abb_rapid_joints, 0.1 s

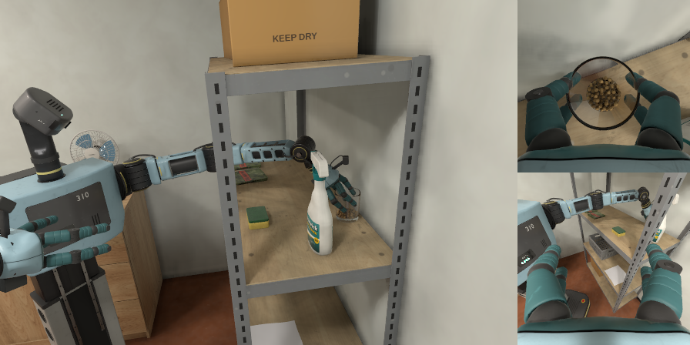R joints 65 37 -23 88 130 -93 46, 446 -111 250, -24 94 -26, 97 26 3, 112, tips 19 -66 131, 19 66 131, -19 66 131, -19 -66 131. L joints 98 56 -90 44 -100 59 -78, 664 599 65, 59 25 -77, 39 -92 0, 61, tips 19 37 130, 19 -39 131, -19 -41 131, -19 40 131. Torso joints 777. Camera 1034 -300 548, -59 72 -37, 79 61 -7
T_ROB_R: MoveAbsJ [65.0,36.6,-22.7,88.4,130.1,-93.4,45.6], vmax, fine, tool0;
T_ROB_R: g_MoveTo 111.7;
T_ROB_R: Set_thumb [18.6,-65.8,131.2];
T_ROB_R: Set_index [18.6,65.7,131.2];
T_ROB_R: Set_middle [-18.6,65.7,131.2];
T_ROB_R: Set_ring [-18.6,-65.7,131.2];
T_ROB_L: MoveAbsJ [98.3,56.2,-90.0,43.5,-99.6,58.9,-78.2], vmax, fine, tool0;
T_ROB_L: g_MoveTo 60.6;
T_ROB_L: Set_thumb [18.9,37.5,130.2];
T_ROB_L: Set_index [18.6,-39.4,130.8];
T_ROB_L: Set_middle [-18.6,-41.3,131.0];
T_ROB_L: Set_ring [-18.6,39.9,131.1];
Set_torso [777.2];

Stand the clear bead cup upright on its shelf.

T_ROB_R: MoveAbsJ [64.9,36.7,-22.6,88.7,130.2,-93.4,45.7], vmax, fine, tool0;
T_ROB_L: MoveAbsJ [100.8,59.7,-89.6,48.9,-100.3,61.3,-77.6], vmax, fine, tool0;
T_ROB_L: g_MoveTo 46.1;
T_ROB_L: Set_thumb [18.7,5.8,121.4];
T_ROB_L: Set_index [18.6,11.9,110.2];
T_ROB_L: Set_middle [-18.6,11.6,110.1];
T_ROB_L: Set_ring [-18.6,-11.7,110.2];
